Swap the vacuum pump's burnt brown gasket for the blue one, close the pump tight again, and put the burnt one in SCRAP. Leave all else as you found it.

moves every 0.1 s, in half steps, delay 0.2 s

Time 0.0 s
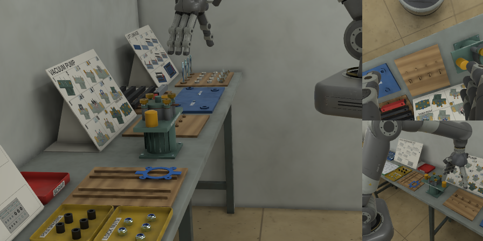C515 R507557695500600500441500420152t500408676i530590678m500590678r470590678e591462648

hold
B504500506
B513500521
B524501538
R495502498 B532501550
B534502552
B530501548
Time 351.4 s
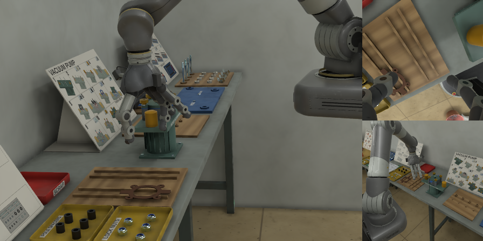C515 R471597586502600502566498575093t500441676i530624657m500557679r470624657e550475605

R497550408498450501500e470542470
R498540428498460501500e478536473
R500528449499474503500e486524480
R500514473499486503500
hold
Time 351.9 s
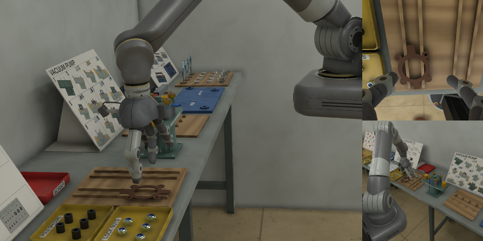C515 R470611561501600502524498597093t500441676i530624657m500557679r470624657e542486596

hold
hold
hold
hold
R498514501500496500500
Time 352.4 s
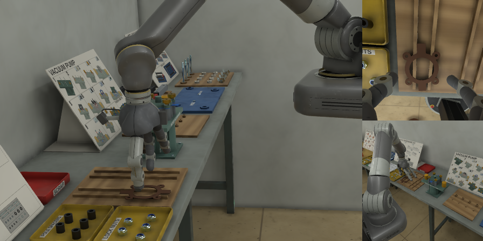C515 R470613557500600502518498598093t500441676i530624657m500557679r470624657e541487594

R496528502500490500500
R496534502500490500500
R498532501500492500500
R500528500
R502524499
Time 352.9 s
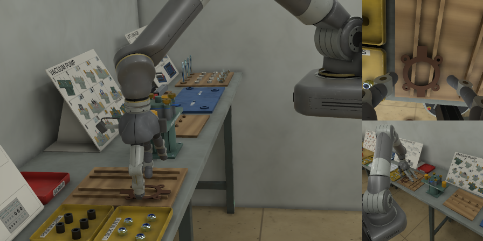C515 R469619558500600502512498599093t500441676i530624657m500557679r470624657e539490594

R502514499
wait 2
Rt500504500m500497500
Rt500505500m500496500
hold
Rm500496500
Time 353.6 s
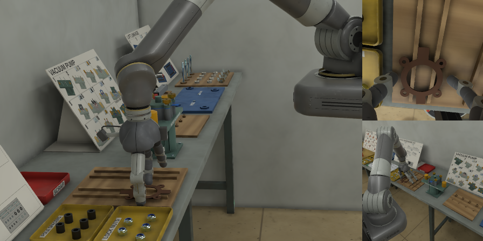C515 R469623557500600502511498599093t500441676i530624657m500558678r470624657e537493593

Rt500497500m500495500
hold
Rm500495500
Rm500495500
hold
Rm500495500
Rm500495500
Rm500495500
Rm500495500
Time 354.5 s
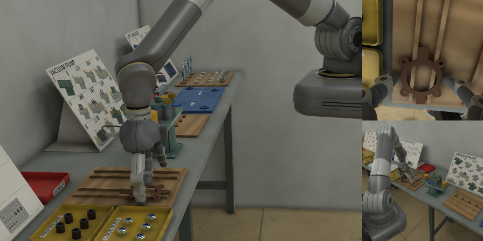C515 R469623557500600502511498599085t500441676i530624657m500550678r470624657e537493593

Rm500495500
Rm500495500
Rm500495500
Rm500495500
Rt500501500m500499500
Rt500503500i500498501m500497500r500497502
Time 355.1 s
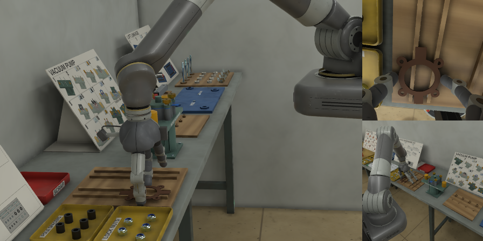C515 R469623557500600502511498599080t500441676i530624657m500544678r470624657e538493593

Ri500497503r500495505
Ri500495504r500494505
Ri500494505r500495504
Ri500497502m500496499r500496503
R501500502
R501490502
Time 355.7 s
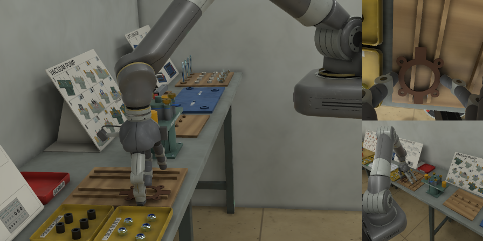C515 R469623557500600502511498599079t500442676i530615665m500544678r470618663e538493593

R500476500
R500470500
R500472500i500505496m500497500r500499501
R500484500
hold
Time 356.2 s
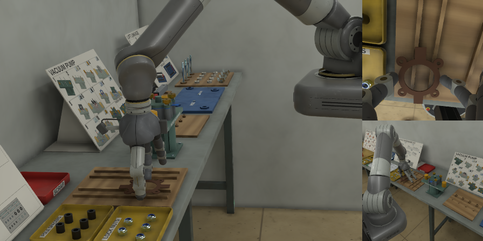C515 R470618557500600502511498599078t500442676i530614666m500543678r470617664e539490594

hold
R483486506501496502500
R461474512503492505500
R438480519502488508500
R419492526502484513500
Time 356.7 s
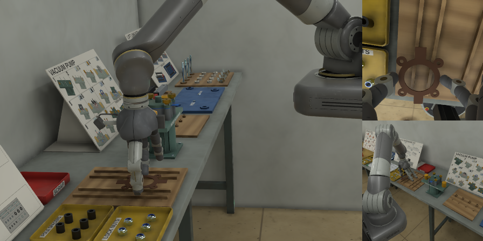C515 R467615558499600502509498600078t500442676i530616665m500543678r470616664e540489594

R410498530503482514500
R409498529503482514500
R409496529503484514500
R409498529501484515500
R409498529499482516500
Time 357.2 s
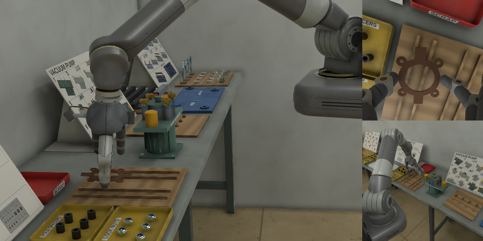C515 R444613565487599504493495600078t500442676i530616665m500543678r470616664e533496597

R408496530499482516500
R408496530499484516500
R410498530499484516500
R412498530499482516500
R413498527496484515500
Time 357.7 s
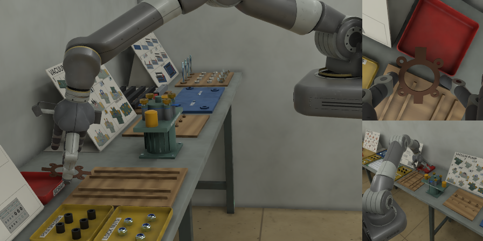C515 R418612573474597501478493597078t500442676i530616665m500543678r470616664e524509602

R426500523497488512500
R446500517498490510500
R472498507499494507500
hold
R500498500499500503500
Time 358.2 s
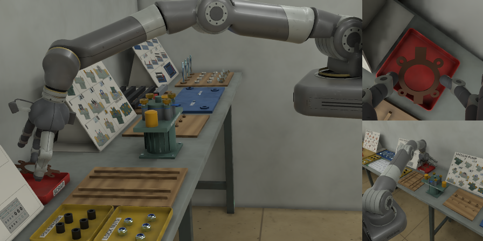C515 R399612580465593496466492594078t500442676i530616665m500543678r470616664e517526607

hold
hold
R499518503
R500534504500498500500
R500538504
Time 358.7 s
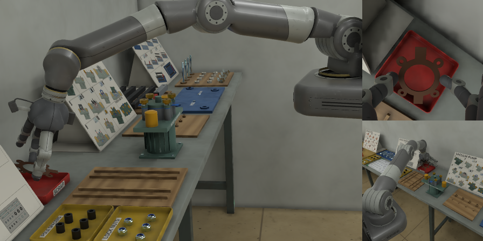C515 R398612579463593495466491594078t500442676i530616665m500543678r470616664e517525608

R501532502
R500528500
R500526500m500498500
R501518502t500501500i500501499m500499500
Rt500499500i500501500m500501500
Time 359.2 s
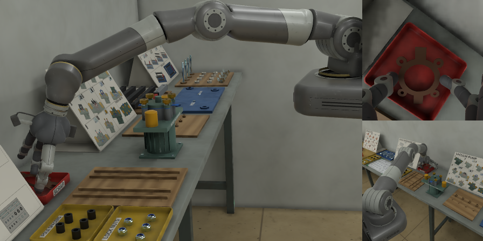C515 R398621580464593495465491593078t500442676i530616665m500543678r470616664e516530608

Rt500497500m500502500
Rt500496500i500501499m500503500
Rt500495500m500505500
Rt500493500i500505497m500512500r500504497
Ri500507495r500506495
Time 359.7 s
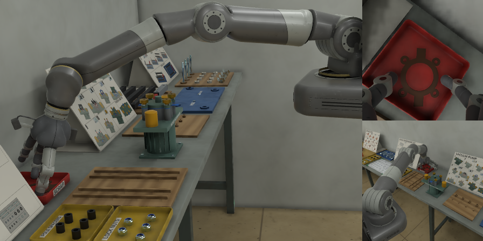C515 R398623580464593495465492593083t500439676i530616664m500546678r470616664e515531608

Ri500506495r500507494
Ri500504496r500505495
Ri500503497r500504497
Ri500502498
hold
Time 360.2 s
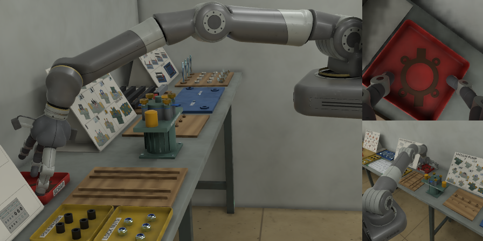C515 R398623580464593495465492593100t500434676i530623659m500557678r470623658e515531608

hold
R500476500
R503452501t500500499
R522438505500500496500t500502500e511444513
R546438511502500490500t500504500
R571436517502498486500t500506500
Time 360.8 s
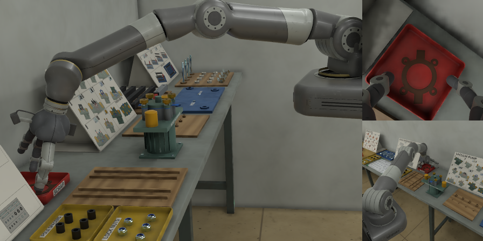C515 R398617580463593495465491593100t500433676i530624657m500557678r470625657e516527608

R595438521504498480500t500499500m500507500
R605438524503498479500t500490500m500515500
R605440524503498479500t500482500m500522500
R605440524505500478500t500474500m500525500
R604440522505500478500t500479500m500520500
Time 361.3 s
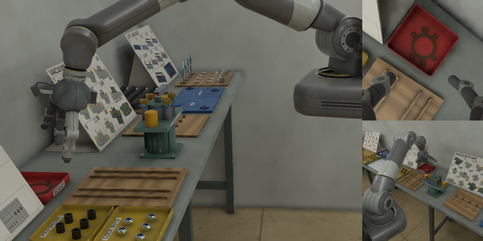C515 R419600585475597496463494593105t500434676i530624657m500563679r470625657e526501613

R603442523504498476500t500486499m500511499
R598444523502500477500
R579454520502500481500
R557468512504500485500
R531486505
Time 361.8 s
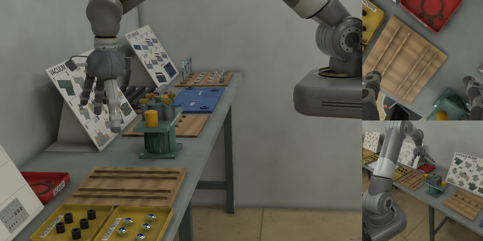C515 R448584592493600499462499593152t500408676i530624657m500590678r470625657e541480618

hold
hold
hold
hold
R500498500
